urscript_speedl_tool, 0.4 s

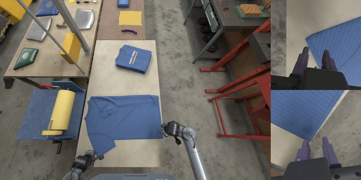R 217 849 9, 1 100 0, 72 -1 69, 30. L -296 892 -169, 0 100 0, 0 0 100, 32. Base. Head 0 69. Camera 980, 0 93 36, 100 0 0

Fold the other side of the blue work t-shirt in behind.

speedl(in_tool([-0.032, -0.034, 0.047, 0.00, 0.01, -0.55]), a=5) # right
rq_move(175) # right
speedl(in_tool([-0.002, 0.000, 0.027, 0.00, 0.00, 0.00]), a=5) # left
rq_move(168) # left
set_base([0.000, 0.000, 0.000])
set_head([0.00, 0.00])
